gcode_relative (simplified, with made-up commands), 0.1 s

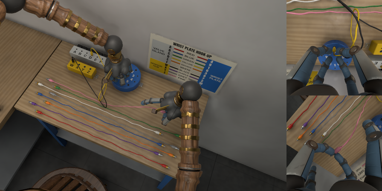R 675 -237 165, -5 22 -97, 97 26 1, 7, tips 0 -13 162, 117 0 177, 0 14 163, -117 0 177. L 720 77 111, 4 -5 -100, -84 55 -6, 24, tips 0 22 179, 22 0 179, 0 -22 179, -22 0 179. Base. Camera 214 -379 1243, 39 23 -89, 59 -81 5

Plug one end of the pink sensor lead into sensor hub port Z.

T1 G91 G1 X0.4 Y0.7 Z23.1 A2.8 B0.7 C-0.3 S0.0
T2 G91 G1 X-2.7 Y-0.4 Z15.4 A-0.4 B-0.8 C-3.5 S41.7
